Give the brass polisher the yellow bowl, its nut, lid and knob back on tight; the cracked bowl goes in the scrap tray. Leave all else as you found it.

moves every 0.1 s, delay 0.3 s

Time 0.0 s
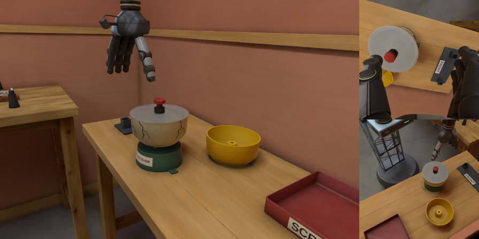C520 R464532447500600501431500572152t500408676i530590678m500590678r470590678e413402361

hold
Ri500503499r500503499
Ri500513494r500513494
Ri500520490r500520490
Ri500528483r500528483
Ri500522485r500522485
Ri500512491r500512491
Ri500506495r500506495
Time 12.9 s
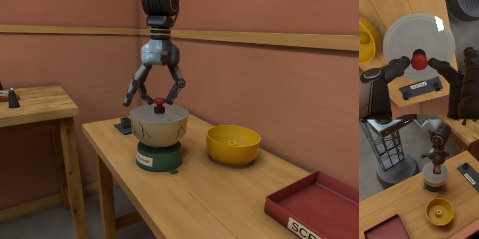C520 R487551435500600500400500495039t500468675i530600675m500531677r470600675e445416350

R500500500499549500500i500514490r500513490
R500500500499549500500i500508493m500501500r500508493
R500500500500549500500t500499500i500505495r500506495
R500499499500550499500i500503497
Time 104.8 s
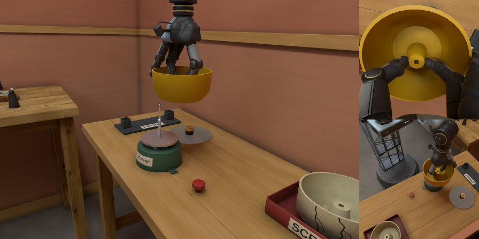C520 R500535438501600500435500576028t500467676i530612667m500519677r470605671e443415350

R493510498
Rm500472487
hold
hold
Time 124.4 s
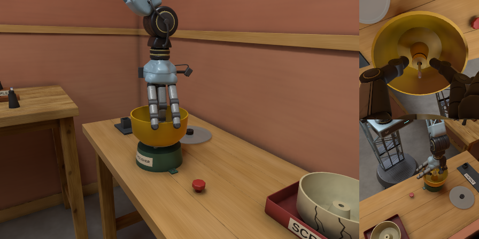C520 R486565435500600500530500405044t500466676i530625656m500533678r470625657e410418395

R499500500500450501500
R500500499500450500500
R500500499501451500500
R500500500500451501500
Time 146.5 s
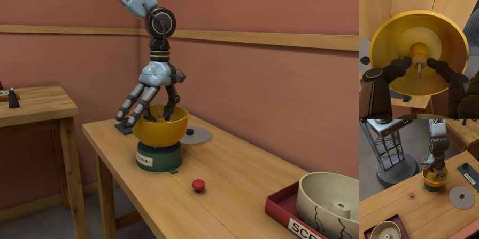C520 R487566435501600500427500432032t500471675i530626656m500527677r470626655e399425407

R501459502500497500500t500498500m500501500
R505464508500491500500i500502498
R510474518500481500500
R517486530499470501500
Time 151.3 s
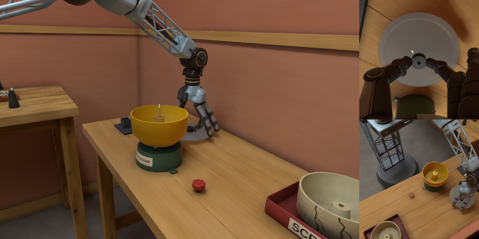C520 R514593488500600500589500454027t500473675i530605672m500523677r470599674e438471420

R495447490500488500500
R495448490500477501500e492467484
R494450487499467501500i500498501e494467480
R491452482499461501500e494464475
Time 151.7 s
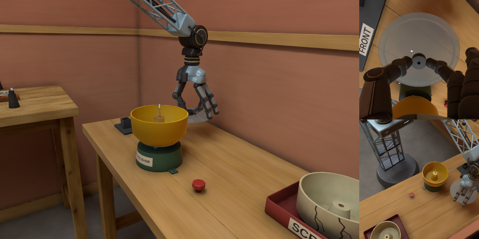C520 R513572486500600501591500458027t500473675i530602674m500523677r470595676e434457416

R487458474500458500500
R483465466500458501500
R479474460499458501500
R478482457499458501500
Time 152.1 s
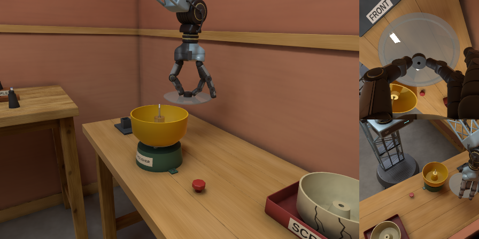C520 R510553480500600500600500504027t500473675i530599675m500523677r470595677e431443407

R477487455500458501500
R477490453500458501500
R476493453500458501500
R476496453499458501500
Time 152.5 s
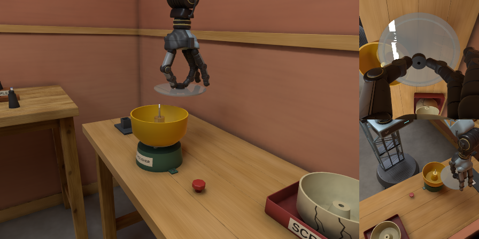C520 R501543464500600500581499559027t500473675i530599675m500523677r470595677e427425392

R478499456499461500500
R481504462499466501500
R486509473499475501500
R493512485499486501500
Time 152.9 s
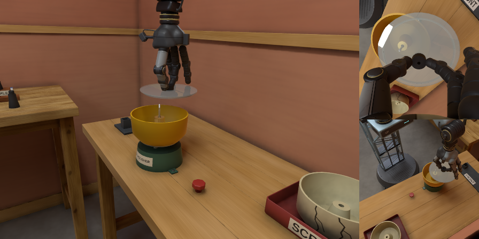C520 R492541445500600501534499594027t500473675i530599675m500523677r470595677e423412375

R497511494500495501500
R499505499500499500500
R500501500
hold
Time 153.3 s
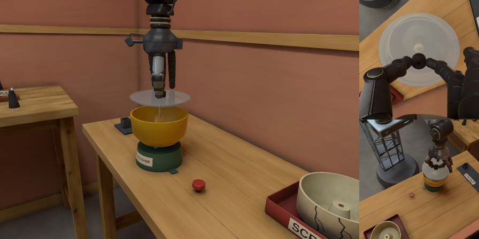C520 R487544435500600500504500600027t500473675i530599675m500523677r470595677e421407367

hold
R499503500
R498507500
R498511500
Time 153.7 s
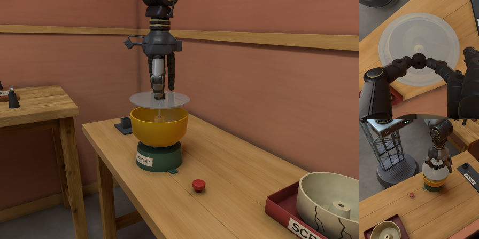C520 R487545435500600500504500600027t500473675i530599675m500523677r470595677e422408367

R500513499
R500514499
R500514500
R500513500
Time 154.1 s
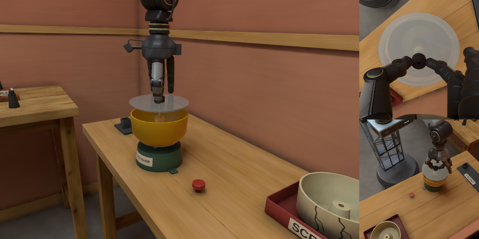C520 R486548435500600500504500600027t500473675i530599675m500523677r470595677e423408368

R500511500
R500509500
R500507500
R500504500
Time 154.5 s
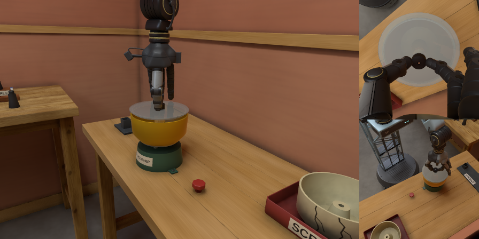C520 R486554435500600500504500600027t500473675i530599675m500523677r470595677e425410370

hold
hold
R500500500
R500502500
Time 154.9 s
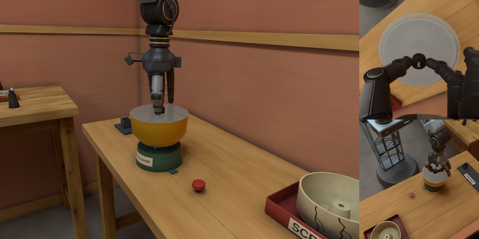C520 R486557435500600500504500600027t500473675i530599675m500523677r470595677e426412371

R500504500
R500499500
hold
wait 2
R500500500
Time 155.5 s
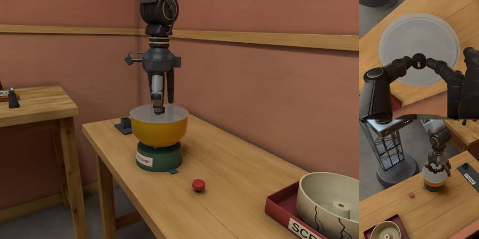C520 R486557435500600500504500600027t500474675i530599675m500524677r470595677e426412371

hold
Rt500512496i500499500m500482494
Rt500504499m500494498
R500499500t500499500i500501500m500500501
Ri500501500m500501500
R500499500t500499500
Rm500500499
Rt500497500m500502500
Rt500492500i500508495m500508500r500510495
Rt500488500i500514491m500512500r500517491
R500498500t500488500i500519487m500512500r500521487
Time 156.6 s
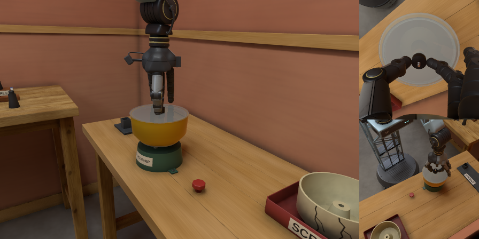C520 R486556435500600500504500600031t500471675i530599675m500526677r470595677e426411371

R500488500t500492500i500515489r500519487
R500477499500499500500i500512491
R502470496500494500500i500507494r500508493
R506472492500487501500i500504496r500504496
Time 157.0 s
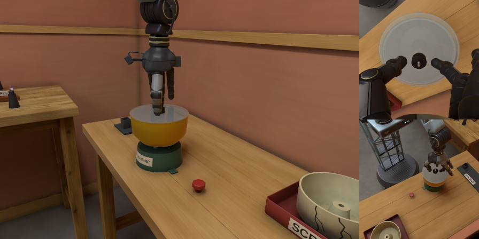C520 R486556435500600500504500600054t500460676i530614665m500538678r470613667e426411371

R513482484500476501500i500502498r500503497
R518492475500466501500
R522499470500460500500
R524500468500459500500
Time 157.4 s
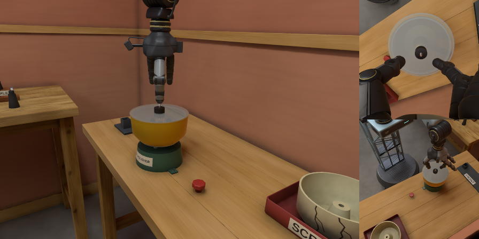C520 R488545433500600500491500600059t500458676i530623658m500540678r470623658e423408366

R524501468500459500500
R524501468500459501500
R523502468500459501500
R523504468500460500500
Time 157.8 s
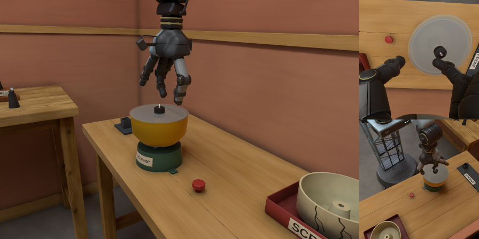C520 R497544421500600500440500580059t500458676i530625657m500540678r470624657e428407357

R523506469500460500500
R524508468500460500500
R526512466500460500500
R523518469500468500500
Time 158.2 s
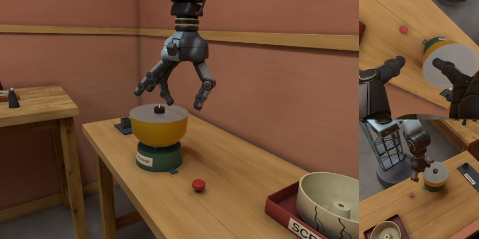C520 R506545408500600500406500535059t500458676i530625657m500540678r470624657e435408346

R518523476500480500500
R510533486500491500500
R504545494
R501554499
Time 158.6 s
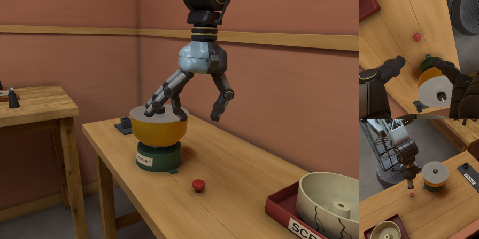C520 R516551395500600500401500486059t500458676i530625657m500540678r470624657e443412336

R500558501500500499500
R499553501
R499547500
R500536500
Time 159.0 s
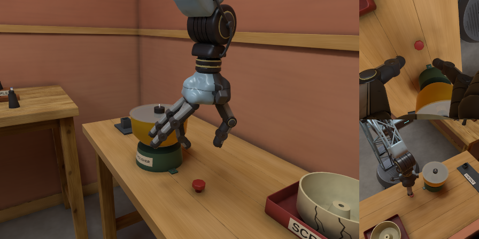C520 R518570393499600500402499481059t500458676i530625657m500540678r470624657e453420337

R500525500
R500512500
R499504499
hold
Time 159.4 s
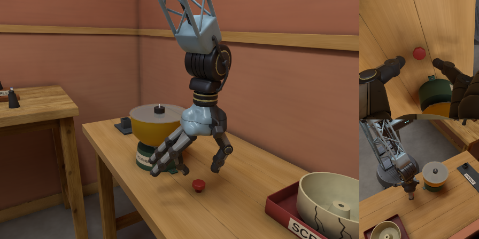C520 R517588393500600500402500481059t500458676i530625657m500540678r470624657e462429341

R500500500
hold
R500502500t500502500m500499500
R500511500t500505500m500495500
R499521501t500509500m500492500
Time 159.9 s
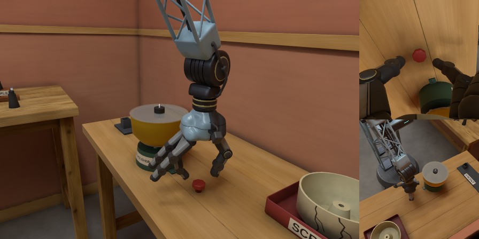C520 R517590392500600500402500481059t500458676i530625657m500540678r470624657e463431342

R500523501t500511500m500489500
R500517501t500512500m500489500
R500508500t500511500m500489500
Rt500503499i500499501m500496499r500500501
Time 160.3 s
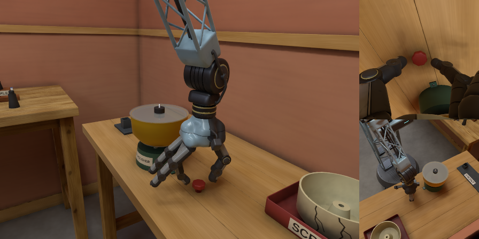C520 R517595393500600500402500481048t500463676i530625657m500535678r470624657e465433343

Rt500508498i500495505m500487496r500495504
Rt500515495i500493506m500476491r500493506
Rt500519493i500493506m500472488r500490508
Ri500492506m500473489r500494505
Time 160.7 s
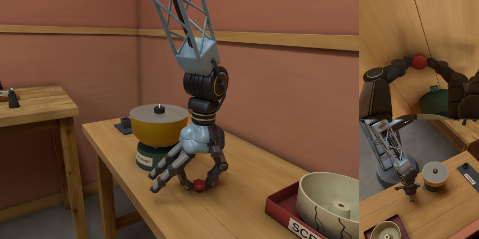C520 R517598393500600500402500481032t500471676i530624657m500526678r470625657e467436345

Rt500520493i500492506m500472489r500496503
Ri500492506r500498502
Ri500492505
Ri500492505r500498501
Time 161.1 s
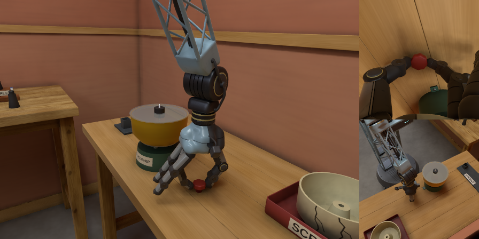C520 R517598393500600500402500481028t500473675i530615665m500525677r470611668e467436345

hold
R500493500i500494504m500471488
R500481501500499500500
R498466502500496500500
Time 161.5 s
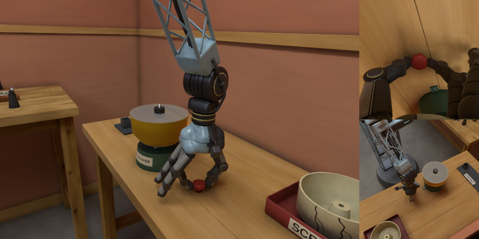C520 R517598393500600500402500481028t500473675i530606671m500525677r470607671e467436345

R496454505500492500500i500500499r500504497e479474490
R495447507500487501500
R494445509500483501500i500501499
R493445509500481501500i500496502
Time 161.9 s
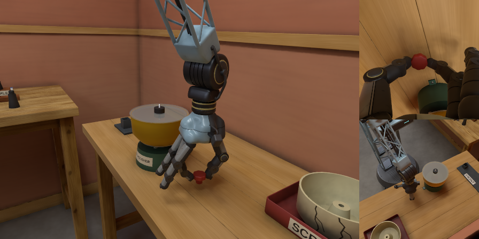C520 R517589393500600500403500477028t500473675i530601674m500525677r470604673e464432342

R492445511500481500500
R488448517500481500500e482482485
R484454523499481501500e491490481
R478464530499480501500i500498501e499498483
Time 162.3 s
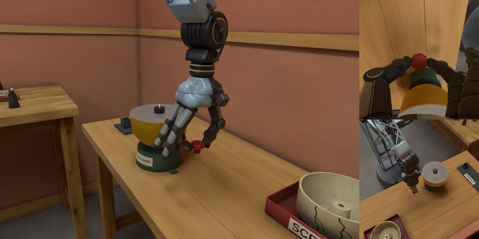C520 R514567397500600500411500455028t500473675i530600674m500525677r470602674e454421337

R473474538500480501500e505504489
R469482543500480501500e511509495
R468486545500481501500e513511502
R469489544500481500500e516514504
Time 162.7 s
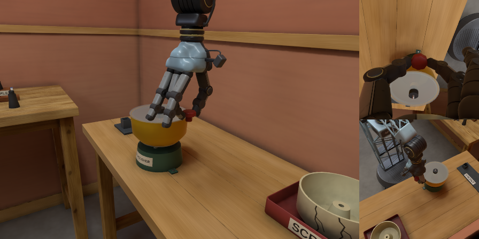C520 R507549407501600499426500433028t500473675i530597676m500525677r470602674e449416330

R469490543501481500500e518516505
R473496536501483501500e521520504
R480503528501486501500e519519506
R488509517500491500500e514515507
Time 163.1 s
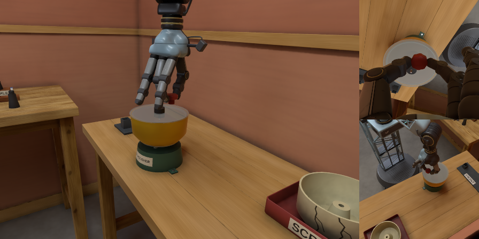C520 R494543425501600499447499415028t500473675i530596676m500525677r470602674e454420330

R494512509500496500500e508509506
R497510503
hold
R500501500501500500500
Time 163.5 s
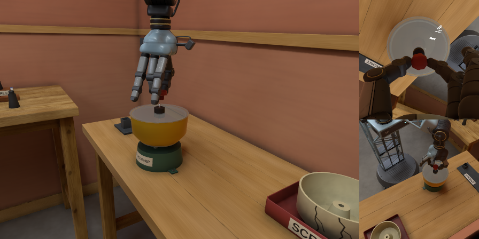C520 R487545435501600499463499407028t500473675i530596676m500525677r470602674e461427333

hold
hold
hold
R499502499
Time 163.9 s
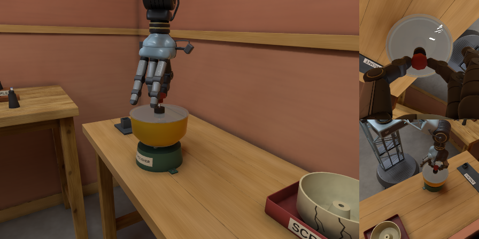C520 R486547435500600500463500407028t500473675i530596676m500525677r470602674e462428334

R499504499
R499506499
R499506500
R499506500
R500506500
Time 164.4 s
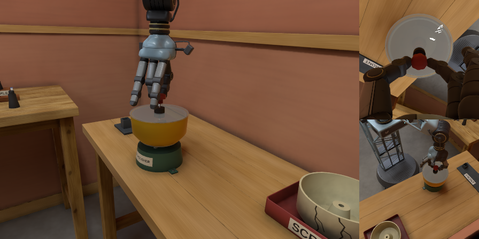C520 R486548435500600500463500407028t500473675i530596676m500525677r470602674e462428334

R500504500
R500500500
hold
hold
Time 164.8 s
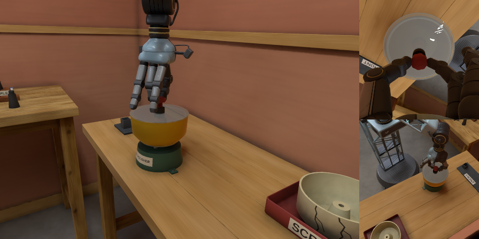C520 R486550435500600500463500407028t500473675i530596676m500525677r470602674e463429334

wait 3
R500500500500502500500
R500500500500514500500
R501500500500527500500
R501500501500539500500
R501500501500546500500
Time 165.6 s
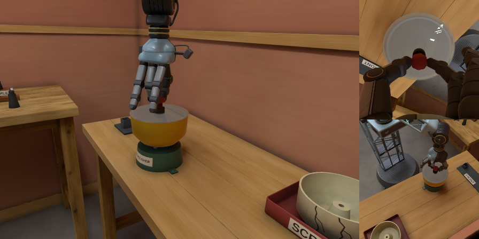C520 R486550435500600500461500408028t500473675i530596676m500525677r470602674e462429334

R501500501500549499500
R500500501500549499500
R501500501500549500500
R501500501500550500500
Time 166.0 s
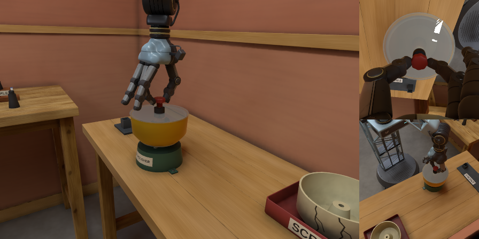C520 R486550435499600500418500443028t500473675i530596676m500525677r470602674e457424339

R501500501500550500500
R501500501499549499500e485491514
R501500501499549499500
R501500501500549499500
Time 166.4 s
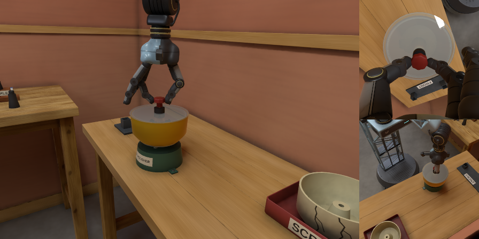C520 R487550435499600500400499510028t500473675i530596676m500525677r470602674e450419345

R501500501500549499500
R501500500500549500500
R501501500500549500500
R501500500500549499500
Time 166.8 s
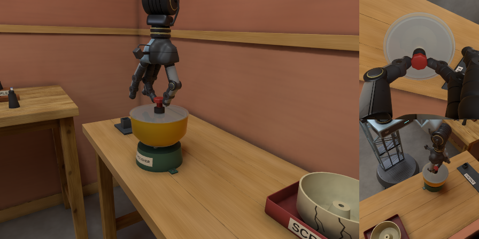C520 R487550435500600500430500571028t500473675i530596676m500525677r470602674e443415351

R501500500500549499500
R501501500500549499500
R501501500500549500500
R501500500499549500500
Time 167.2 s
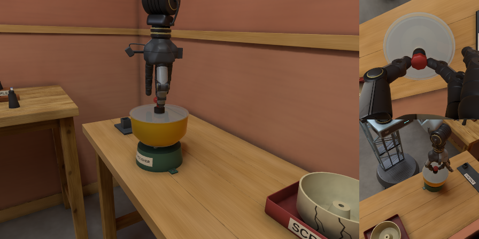C520 R487550435499600500482499598028t500473675i530596676m500525677r470602674e437412356

R501501500499550500500
R500501500500550499500
R500501500500549499500
R500501500500549500500e489499511
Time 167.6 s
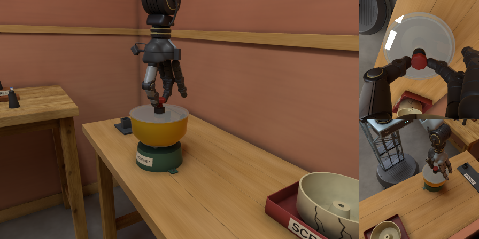C520 R487550435500600500557500582028t500473675i530596676m500524677r470602674e431410362

R500501500499549500500
R500501500499549500500
R500501500499549499500
R500501500500549499500
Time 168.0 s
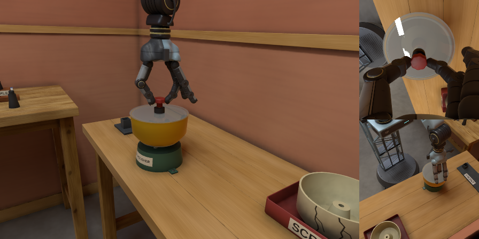C520 R487550435500600501596500526028t500473675i530596676m500524677r470602674e425409367

R500501500500549499500
R500501500500549500500
R500501501499549500500
R500501501499550500500
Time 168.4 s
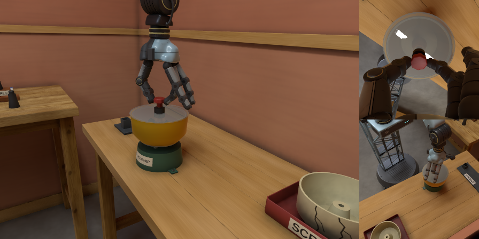C520 R486550435500600500591500459028t500473675i530596676m500524677r470602674e420409372

R500501501499550500500
R500501501500549499500e489502512
R500501501499549499500
R500501501499549500500
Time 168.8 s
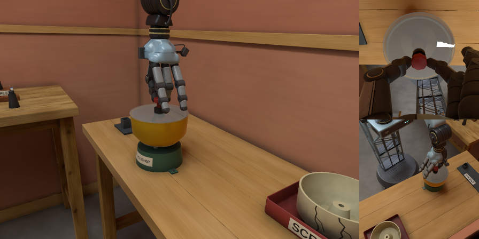C520 R486550435500600500543500410028t500473675i530596676m500524677r470602674e415410378

R500501501499549500500
R500501501500549500500
R500501501500549500500
R501501501499547500500
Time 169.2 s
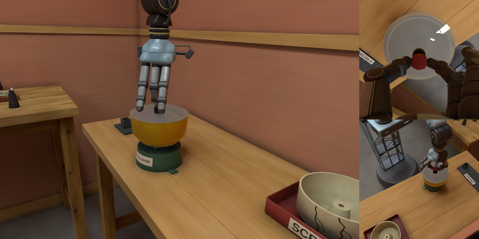C520 R486551435500600500476500403028t500473675i530596676m500525677r470602674e410411383

R500501501499536500500e486507518
R500501500499525500500e480511525
R500501500500518500500e473516533
R500501501500516500500e469522539
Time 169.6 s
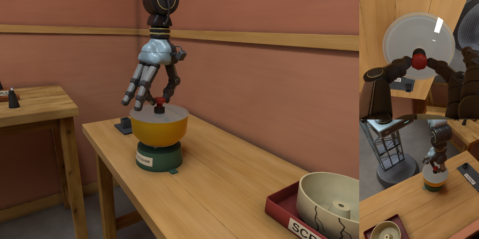C520 R486551435500600500421499439028t500473675i530596676m500525677r470602674e405413390

R500501501500511500500e475519531
hold
hold
R500500500500500500500
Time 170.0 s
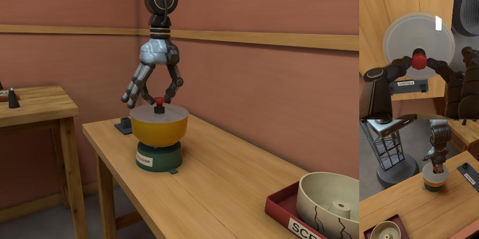C520 R486551435500600500408500461028t500473675i530596676m500525677r470602674e395418401

R500500500
hold
hold
hold
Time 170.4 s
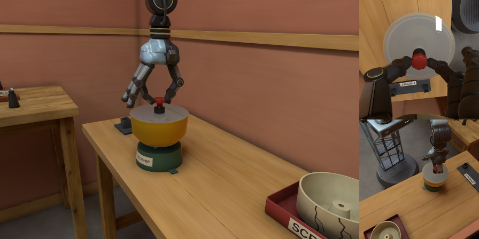C520 R486551435500600500407500464028t500473675i530596676m500525677r470602674e392421405

R500500500500500500500
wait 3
R500500500500498500500t500513496m500481494r500504498e498502503
R500501501500496500500t500503499m500495499r500501499e496504506
R500501501500492500500t500499500m500500499r500499500e495506507
